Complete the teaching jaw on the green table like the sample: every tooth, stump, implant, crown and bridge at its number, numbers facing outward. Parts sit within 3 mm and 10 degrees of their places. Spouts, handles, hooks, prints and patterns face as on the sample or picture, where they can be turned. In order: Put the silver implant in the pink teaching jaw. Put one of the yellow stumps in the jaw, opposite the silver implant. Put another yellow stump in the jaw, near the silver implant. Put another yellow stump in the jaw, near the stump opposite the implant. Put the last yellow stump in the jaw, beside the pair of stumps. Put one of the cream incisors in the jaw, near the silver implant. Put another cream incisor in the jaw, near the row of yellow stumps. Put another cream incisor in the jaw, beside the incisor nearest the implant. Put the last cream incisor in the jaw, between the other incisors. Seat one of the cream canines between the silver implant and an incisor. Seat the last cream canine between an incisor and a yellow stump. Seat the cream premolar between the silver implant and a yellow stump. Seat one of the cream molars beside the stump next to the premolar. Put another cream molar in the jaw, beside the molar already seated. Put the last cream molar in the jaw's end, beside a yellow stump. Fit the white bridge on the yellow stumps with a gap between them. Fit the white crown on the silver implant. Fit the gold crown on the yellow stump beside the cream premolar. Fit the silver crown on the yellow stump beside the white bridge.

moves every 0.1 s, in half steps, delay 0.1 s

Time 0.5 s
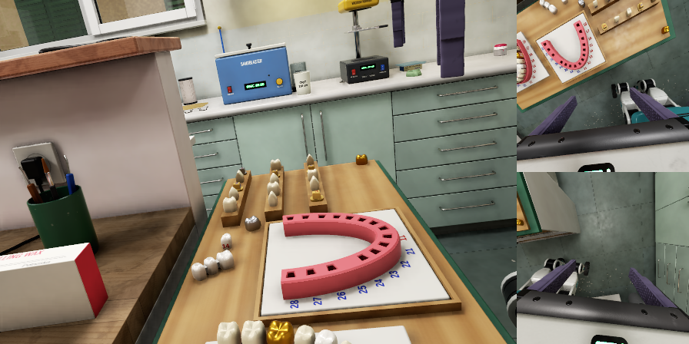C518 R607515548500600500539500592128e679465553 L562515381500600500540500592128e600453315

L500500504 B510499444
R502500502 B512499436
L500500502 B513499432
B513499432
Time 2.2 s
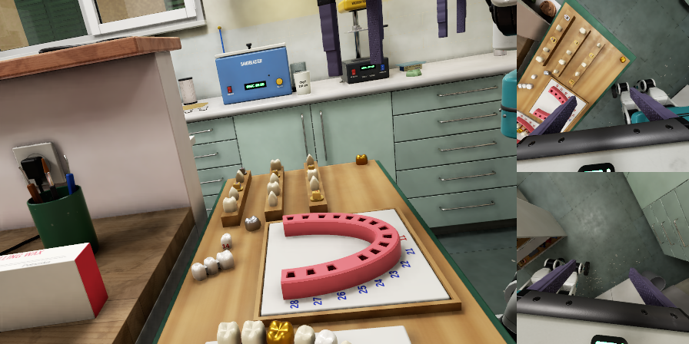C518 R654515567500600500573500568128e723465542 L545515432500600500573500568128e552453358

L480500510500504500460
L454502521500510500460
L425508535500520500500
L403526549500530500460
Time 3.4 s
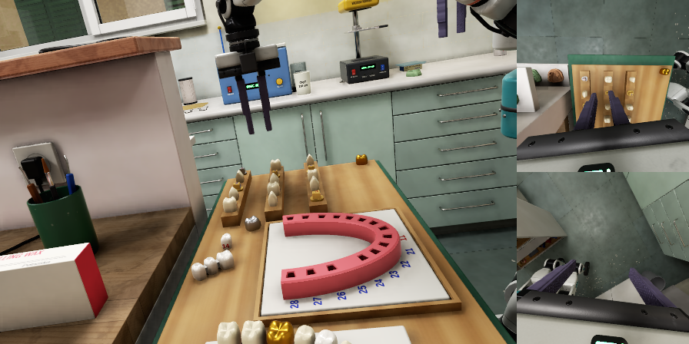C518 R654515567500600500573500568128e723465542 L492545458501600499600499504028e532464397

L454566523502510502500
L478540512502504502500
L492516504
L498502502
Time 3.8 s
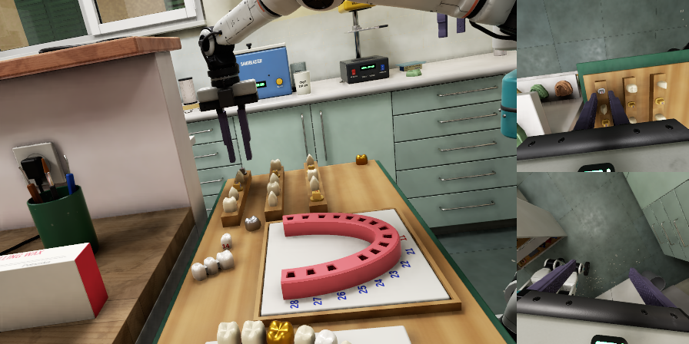C518 R654515567500600500573500568128e723465542 L480559464501600499600499494028e529475409

hold
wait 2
L500500500
hold
hold
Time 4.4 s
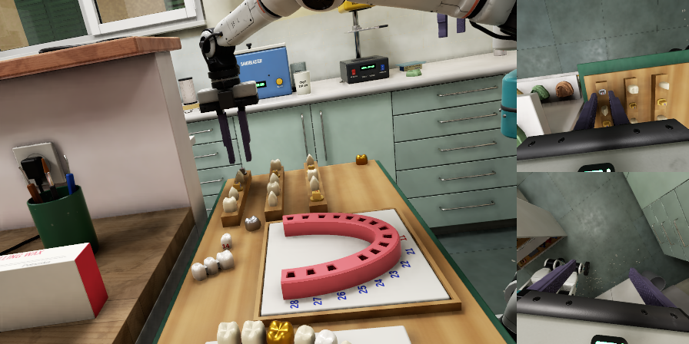C518 R654515567500600500573500568128e723465542 L480559464500600500600500493028e529475409

L498510500500504500500
L498520500500508500500
L498528500500506500500e502502510
L498528500e506494514
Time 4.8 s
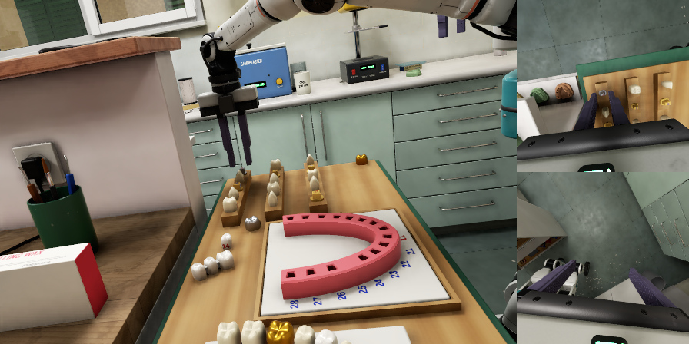C518 R654515567500600500573500568128e723465542 L480562464500600500599500490028e528477410

L500520502500502502500e504494512
L500512502500502500472e504498506
L500504500
hold
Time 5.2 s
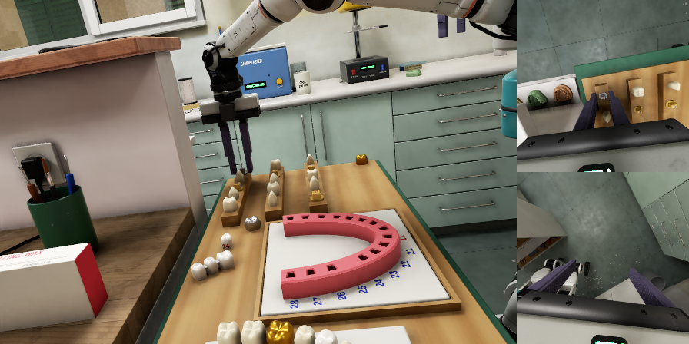C518 R654515567500600500573500568128e723465542 L480566464500600500599500489028e529476412

hold
hold
hold
L500498500
L500490500
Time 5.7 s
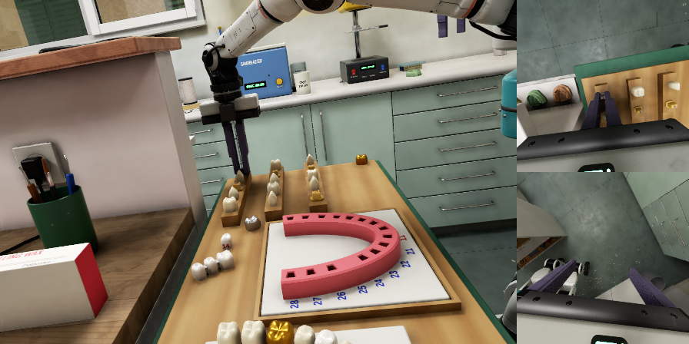C518 R654515567500600500573500568128e723465542 L480566464500600500599500489011e529476412

L500474500
L502448496
L506426488500498500500
L519428464500492500500
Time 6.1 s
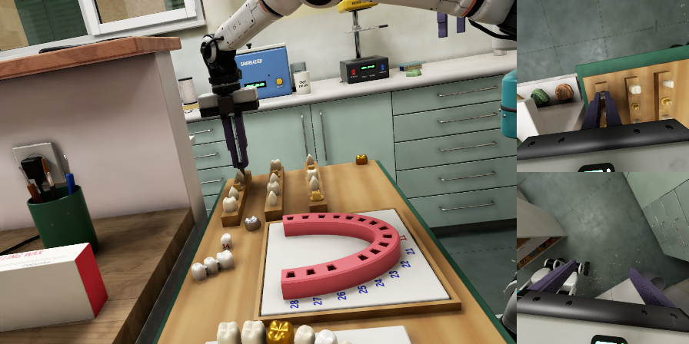C518 R654515567500600500573500568128e723465542 L480560464500600500599500489011e530473411

L533444438500486500500
L545468413500478500500
L554488397500468498500e524466386
L558500389498458498500
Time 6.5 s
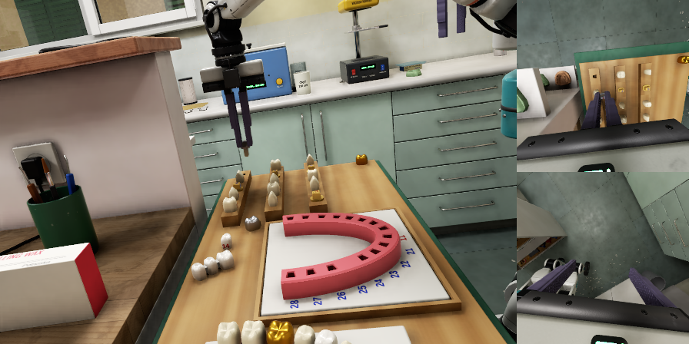C518 R654515567500600500573500568128e723465542 L486548451499600501600501500011e533463394

L560502389498452498500
L556502395498452498500
L551502401498452496500e538530393
L547502411498456498500e535546401
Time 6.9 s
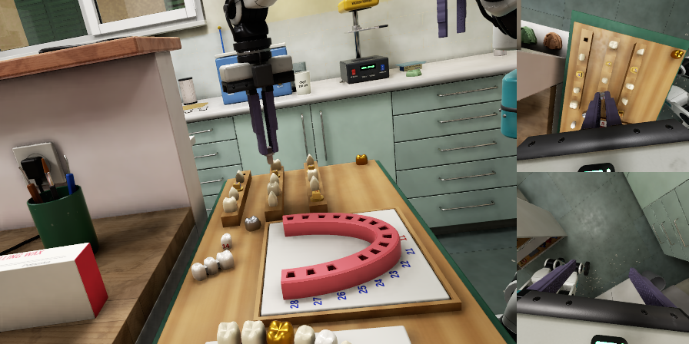C518 R654515567500600500573500568128e723465542 L499547428499600501594501533011e541461367

L543502421498460498500e539536419
L539502425496462498500e547506441
L541500417496462498500e567472451
L549500403498460498500e589446455
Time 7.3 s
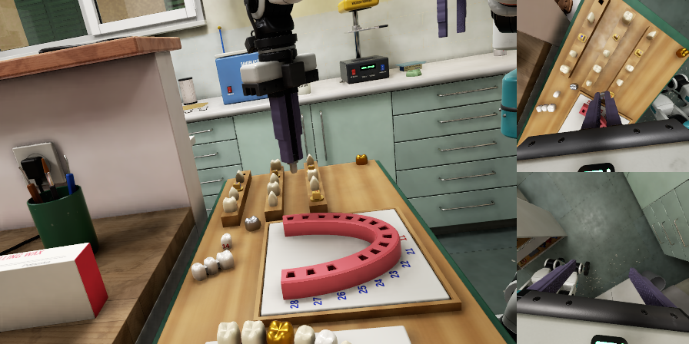C518 R654515567500600500573500568128e723465542 L508548410499600501580500560011e550468348

L554500395498462498500
L554500397498470500500
L545506415498478500500
L531518444498486498500
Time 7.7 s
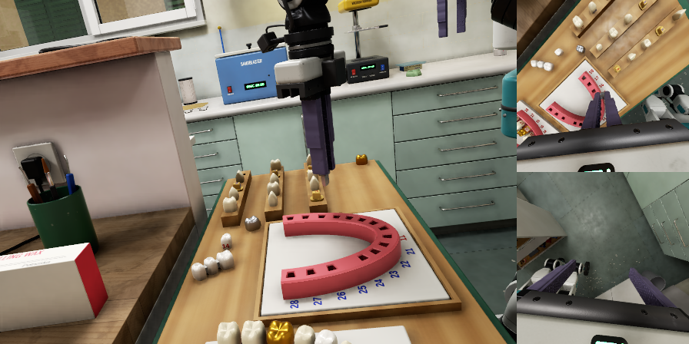C518 R654515567500600500573500568128e723465542 L520548388499600501561500579011e571457338

L514524468
L504520486
L500512496500500500500
L500506500
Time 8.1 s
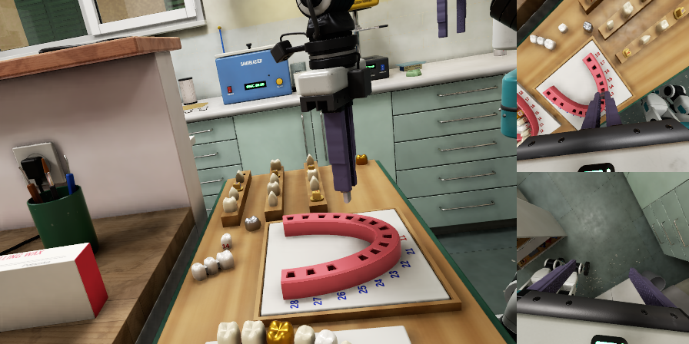C518 R654515567500600500573500568128e723465542 L524552380500600500556500583011e578456336

hold
hold
hold
hold
L500508500
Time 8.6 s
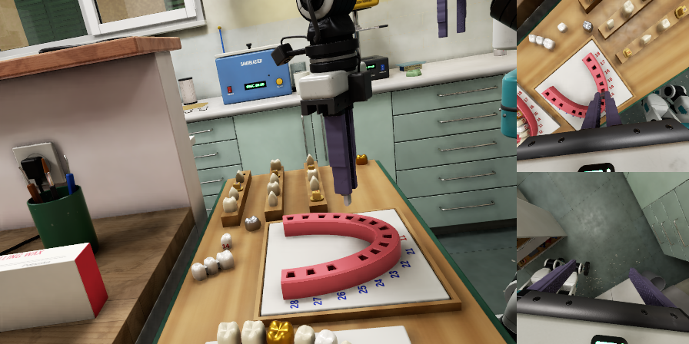C518 R654515567500600500573500568128e723465542 L524553380500600500556500583011e578456336

L500516500500498500500
L500520500
L500520500
L500518500
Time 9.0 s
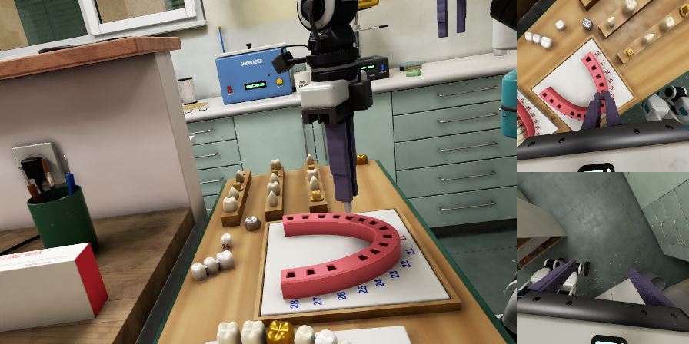C518 R654515567500600500573500568128e723465542 L524556380500600500555500584011e576457336

L500516500
L500518500
L500522500
L500530500
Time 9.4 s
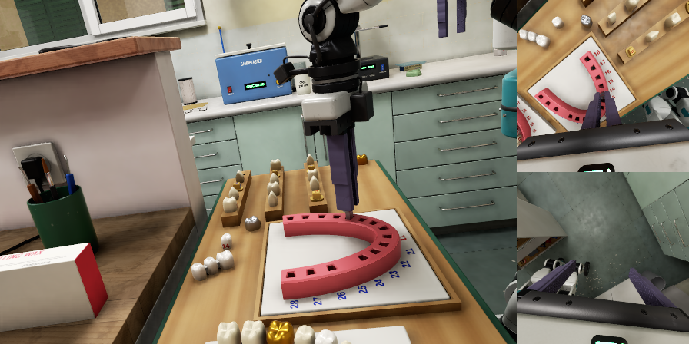C518 R654515567500600500573500568128e723465542 L524560380500600500555500584011e575458336

L500536500
L500526500
hold
L500520500
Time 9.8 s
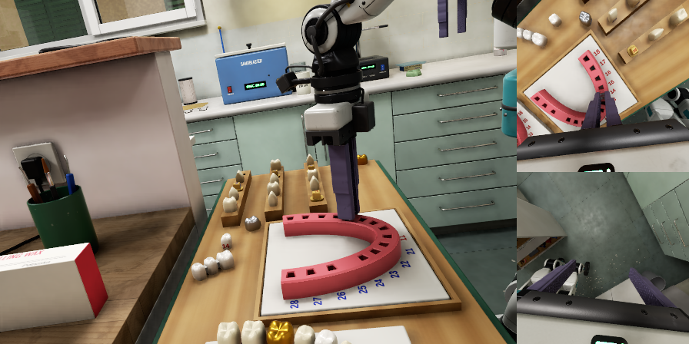C518 R655515567500600500573501568128e723465542 L524563380499600500555500584011e573458336

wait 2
L500512500
L500504500500500498510
L500502500500500498509
hold
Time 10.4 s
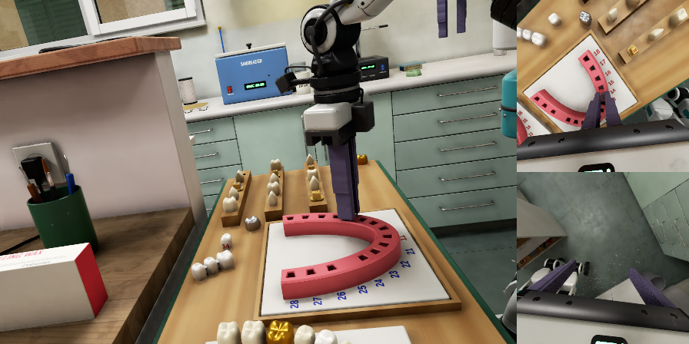C518 R654515567500600500573500568128e723465542 L524563380500600500555500584011e573458337

hold
hold
hold
L500498500
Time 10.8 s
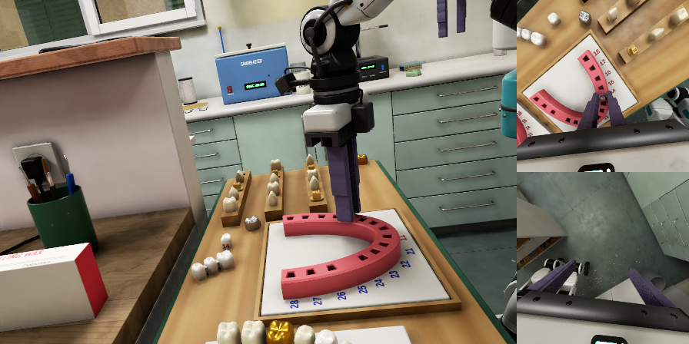C518 R654515567500600500573500568128e723465542 L524563380500600500555500584020e573459337

L500486500
L500472502
L496456510500504500500
L492446524500508500507
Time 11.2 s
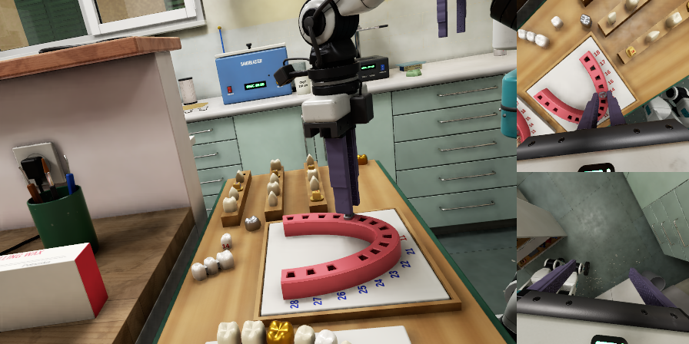C518 R654515567500600500573500568128e723465542 L524559380500600500555500583020e574458336

L481462554500516500500
L469488586500528500500
L460500607500544500500e402550531
L458502611500552500500e395570536
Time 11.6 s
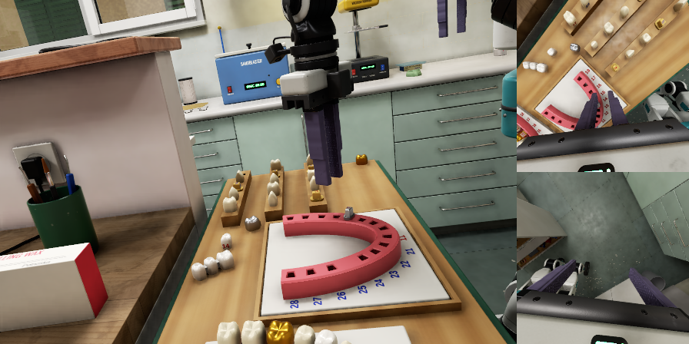C518 R654515567500600500573500568128e723465542 L519552395500600500569500573027e567460338

L469502584500540500500
L481500554502526500500
L485498540502522502500e462562513
L485498536502520502500e466562513
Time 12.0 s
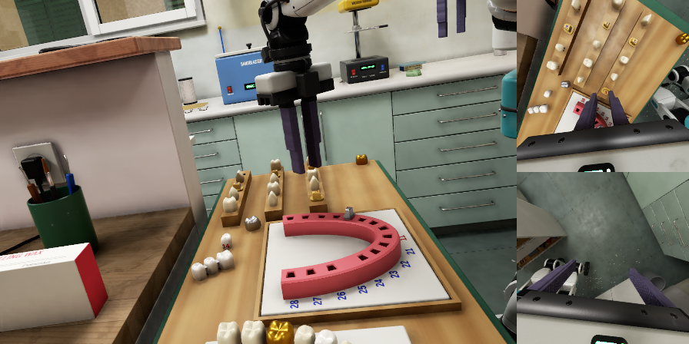C518 R654515567500600500573500568128e723465542 L513552411500600499586500551027e549474345

L485500536502520500500e472532522
L485500534500520500500e480486530
L483500544500524502500e481442548
L475498566500532502500e479410578
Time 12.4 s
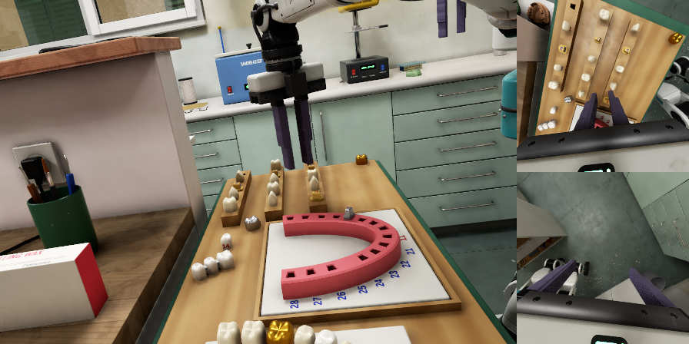C518 R654515567500600500573500568128e723465542 L510552419500600500593500536027e543481350

L471500582502540500500e475418600
L467504594502544500500
L462506601502540500500
L467518592502532500500
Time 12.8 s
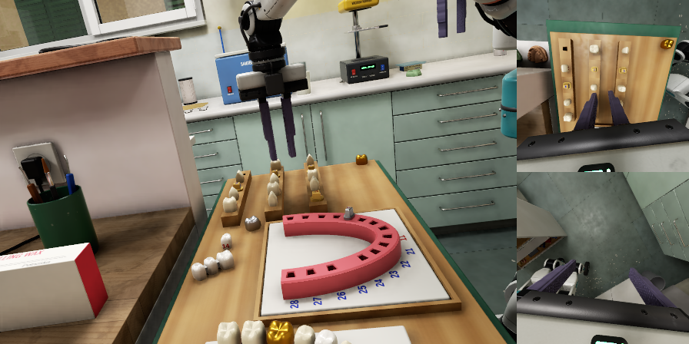C518 R654515567500600500573500568128e723465542 L503553437500600499600500507027e537464371

L477536566502520502500
L487538534502510502500
L494524512
L496510502
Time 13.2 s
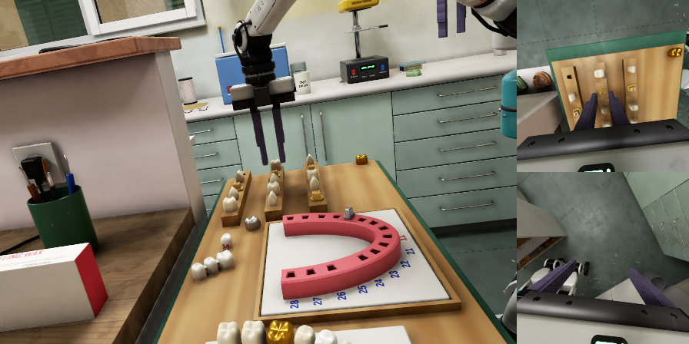C518 R654515567500600500573500568128e723465542 L499560450500600499600500493027e532465388

L498504498
hold
hold
hold
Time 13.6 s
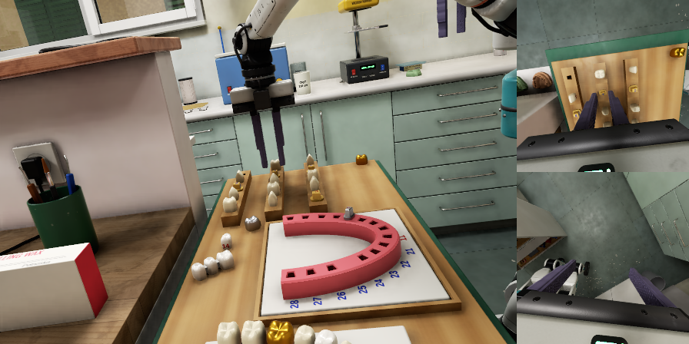C518 R654515567500600500573500568128e723465542 L499561450500600500600500493027e532466388

hold
L500508500
L500516500
L500522500
L500524500
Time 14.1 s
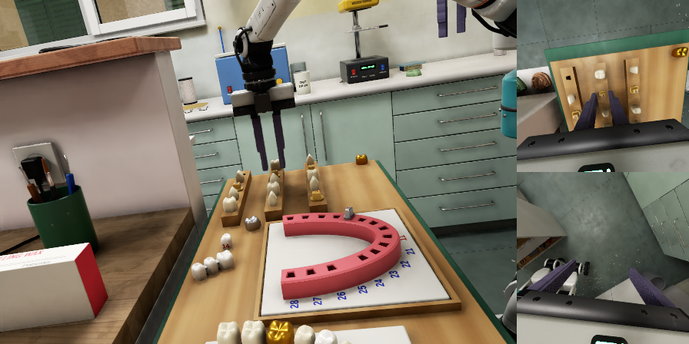C518 R654515567500600500573500568128e723465542 L499563450500600500600500493027e532466388

L500518500
L500510500502500500473
L500506500
L500502500500500500500
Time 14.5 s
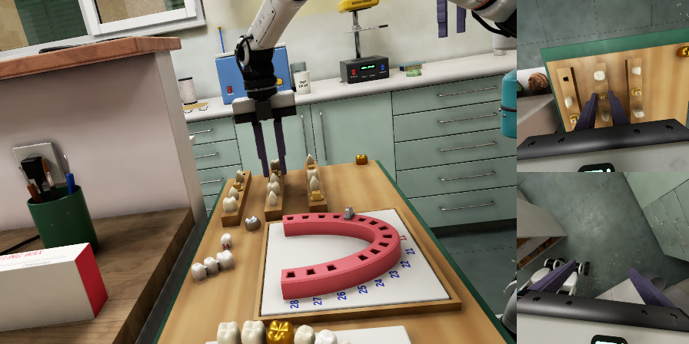C518 R654515567500600500573500568128e723465542 L499566450500600500600500493027e531468389

hold
hold
hold
hold
Le504488510
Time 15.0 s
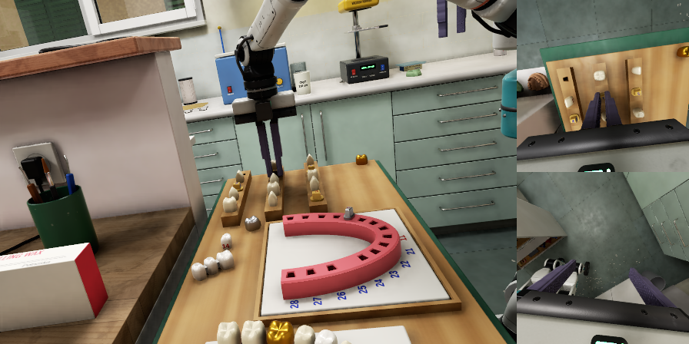C518 R654515567500600500573500568128e723465542 L499566450500600500600500493011e531468389

Le508480516
Le508478518
L500492500
L500480498
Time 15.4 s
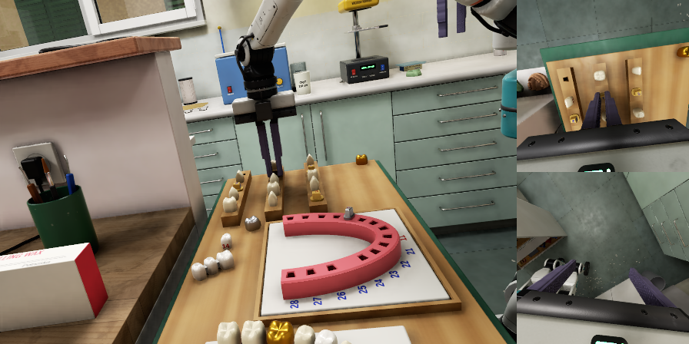C518 R654515567500600500573500568128e723465542 L499566450500600500600500493011e532464392

L500456498
L502432494
L506428476500504500500
L511438452498508500500e523478446
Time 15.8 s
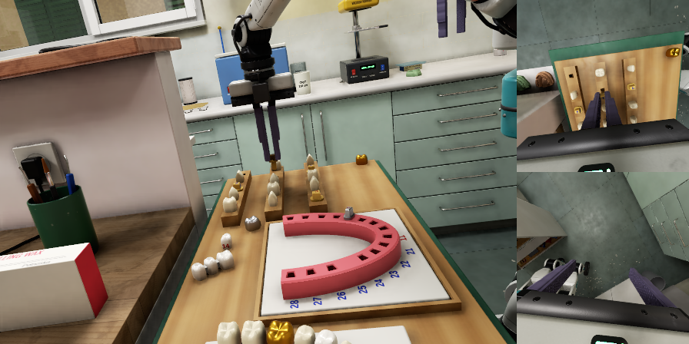C518 R654515567500600500573500568128e723465542 L499555449500600501600500493011e534461389

L517460422498514500500e525492420
L523482400498522498500e528514396
L524498394500528498500e532524396
L523502400498530500500e533532402
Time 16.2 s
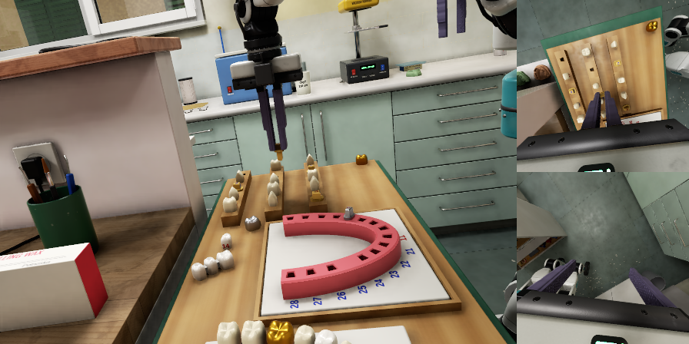C518 R654515567500600500573500568128e723465542 L503547430500600501598500479011e540460370

L523500406496534500500e537532415
L521502410496536500500e543522427
L521502410498536498500e551506439
L523500402498542498500e567484445
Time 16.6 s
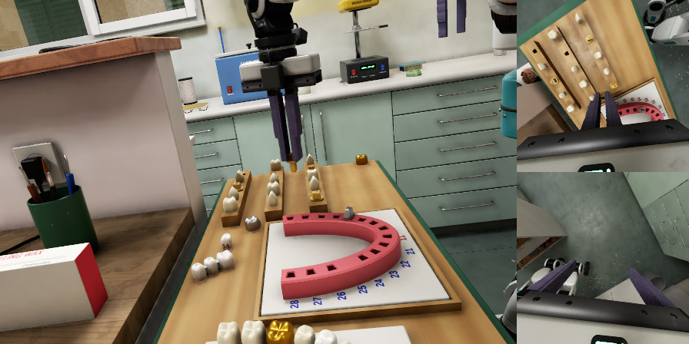C518 R654515567500600500573500568128e723465542 L508548410500600501589501455011e548467350

L526500390498548500500e581472449
L526500382498548500500e589472453
L528500380498548500500e589478459
L528500382498544500500
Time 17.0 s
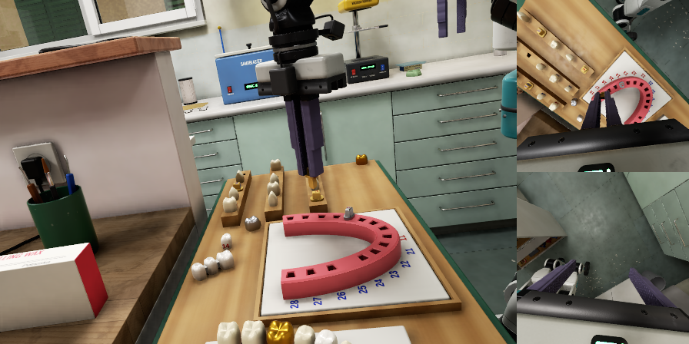C518 R654515567500600500573500568128e723465542 L514548386500600501568501427011e566462338

L528500382498538500500
L526500388498530500500
L524500398498524500500
L517510420498516500500
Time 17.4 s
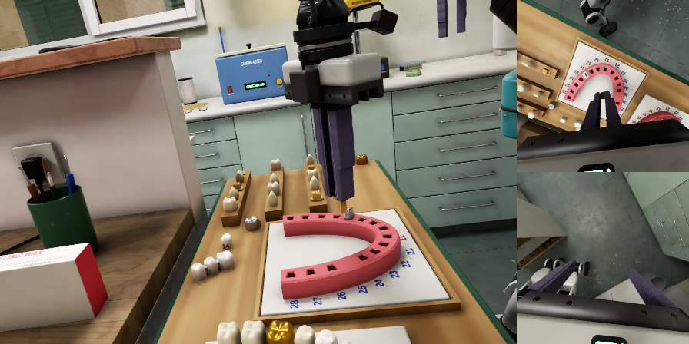C518 R654515567500600500573500568128e723465542 L519548361500600501546501411011e584461331

L511522450498508500500
L504524476
L502516492
L500508498
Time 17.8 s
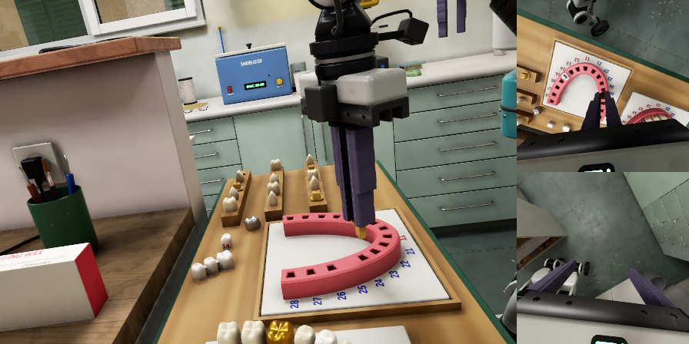C518 R654515567500600500573500568128e723465542 L522552352500600501541501409011e590463328

L500504500
hold
hold
hold
L500508500
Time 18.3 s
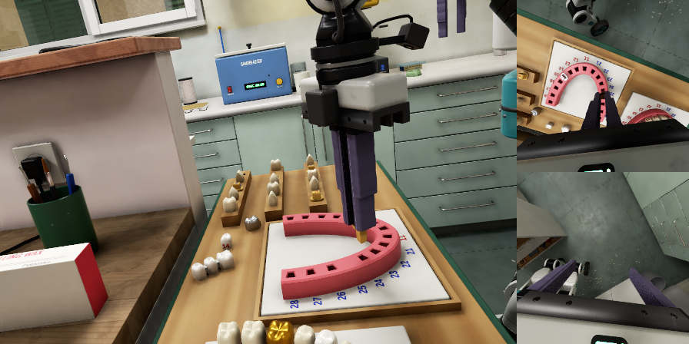C518 R654515567500600500573500568128e723465542 L522553351500600500541501409011e590463328

L500518500
L498522500
L498520500
L500518500
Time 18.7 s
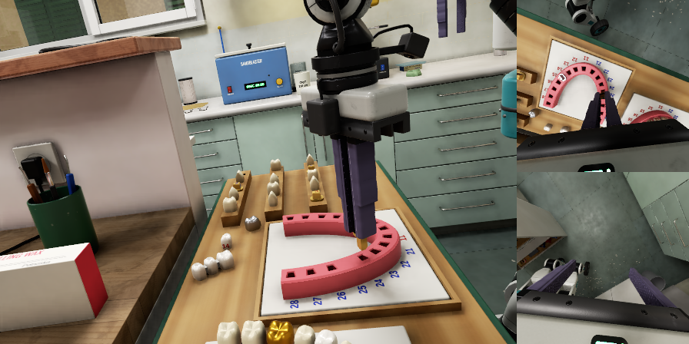C518 R654515567500600500573500568128e723465542 L522556351500600500541501409011e589464328

L500516500
L500518500
L500522500
L500530500
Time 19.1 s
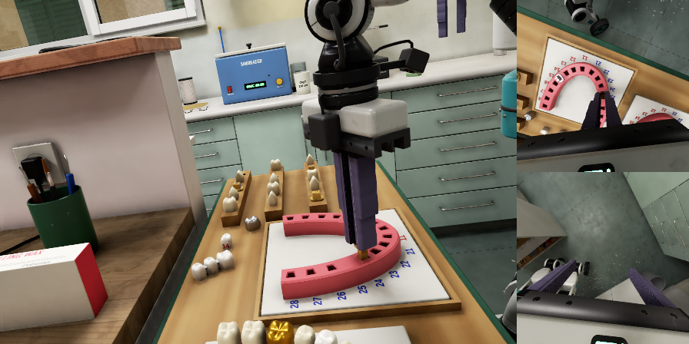C518 R654515567500600500573500568128e723465542 L522560351500600500541501409011e588465328

L500534500
L500524500
hold
L500522500500500498500
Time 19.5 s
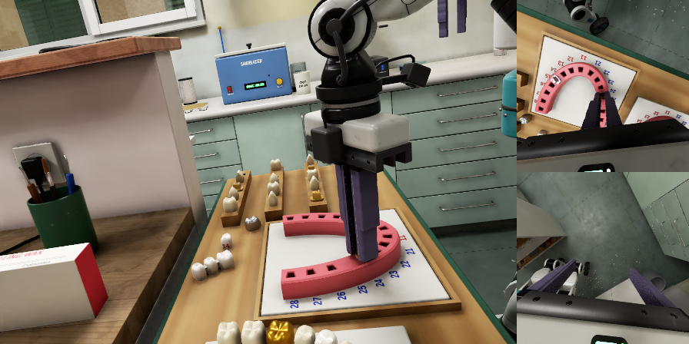C518 R655515567500600500573501568128e723465542 L522563351499600500541501409011e586466328

hold
L500520500
L500512500
L500504500500500498510
L500502500500500498509
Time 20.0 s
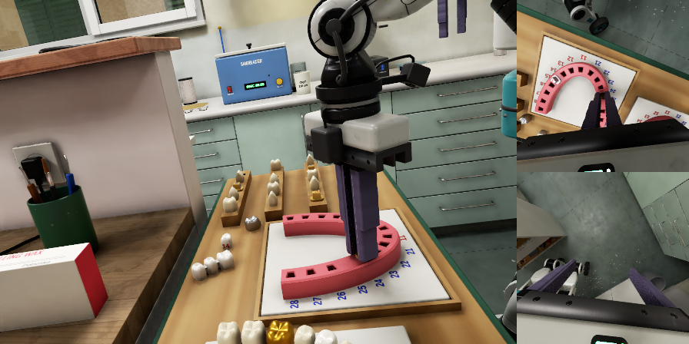C518 R655515567500600500573501568128e723465542 L522563351499600500541500409011e586466328

hold
hold
hold
hold
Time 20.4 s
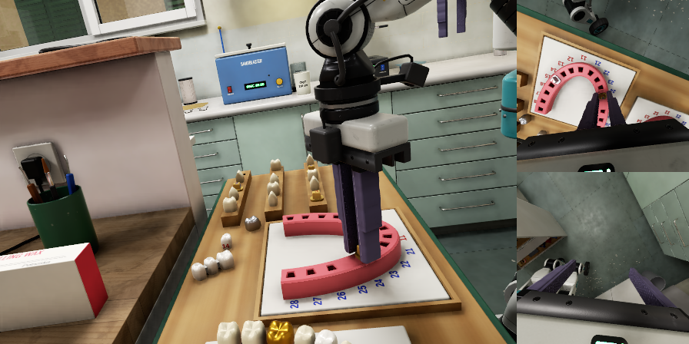C518 R654515567500600500573500568128e723465542 L522563351500600500541500409020e586466328

L500500500
L500488500
L500474502e508486504
L500456510500496500500
L498448526500490500510
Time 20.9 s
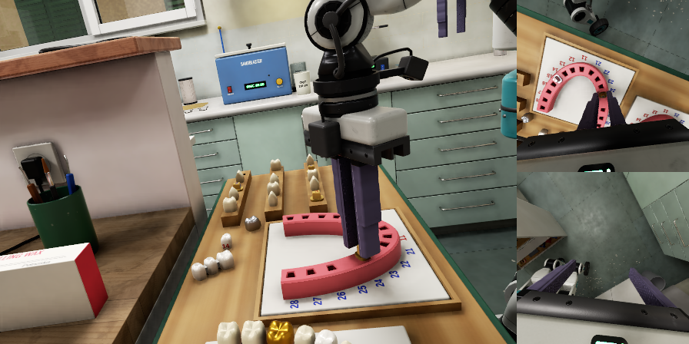C518 R654515567500600500573500568128e723465542 L522560352500600500541500409020e587464328

L495462556500476500500
L491486586500460500500
L488498608500442500500
L486500622500430500500
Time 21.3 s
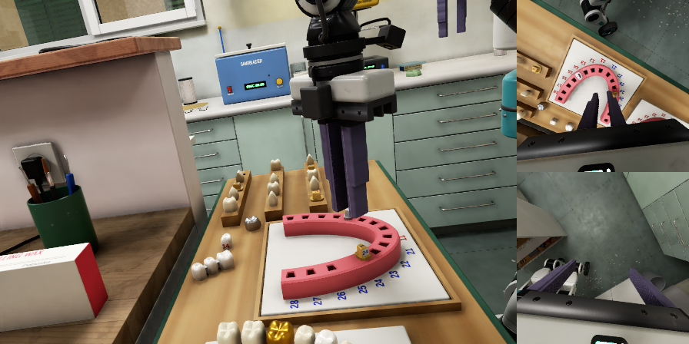C518 R654515567500600500573500568128e723465542 L520552363500600500557500418020e584461331

L486502628502424500500e417494539
L488502626502424500500e415502545
L488504620502432500500
L488510608502442500500
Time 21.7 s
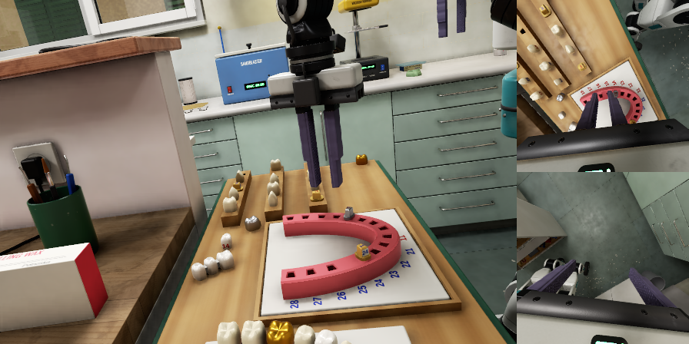C518 R654515567500600500573500568128e723465542 L518552391500600499592500460030e566460340

L491524580502460500500
L493536548502478500500
L496530522502490500500
L498518508
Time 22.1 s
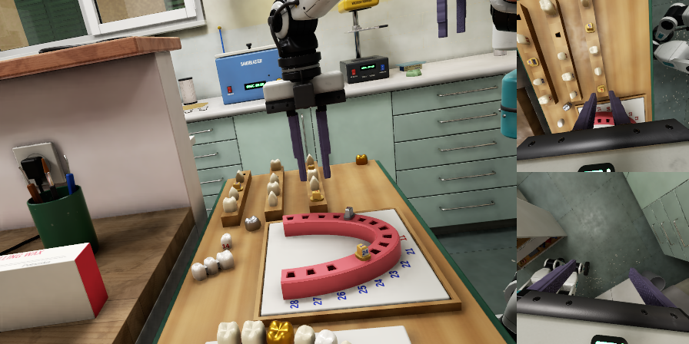C518 R654515567500600500573500568128e723465542 L516557409501600499600499490030e551467347

L500508502502500502500
hold
hold
hold
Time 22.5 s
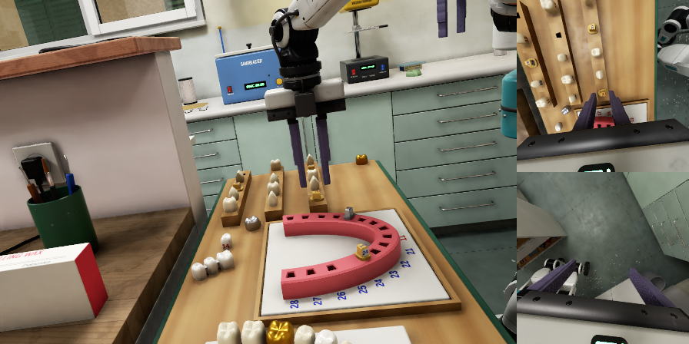C518 R654515567500600500573500568128e723465542 L516560410500600500600500492030e550469347

hold
L500508500
L500518500
L500526498
L500528498
